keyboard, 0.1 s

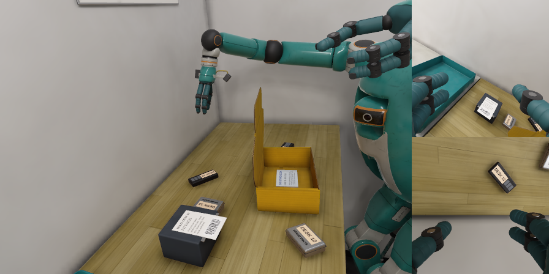R -42 286 957, -23 97 -13, -22 -18 -96, 69, tips 0 -44 145, 12 43 147, -12 43 146. L 192 67 414, -96 29 -3, -9 -20 98, 76, tips 0 47 145, 12 -46 146, -12 -46 146. Base. Camera 522, -5 39 92, 99 13 0

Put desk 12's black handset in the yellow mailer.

R> a9 f18 s10 i1 q4 j1 L> x1
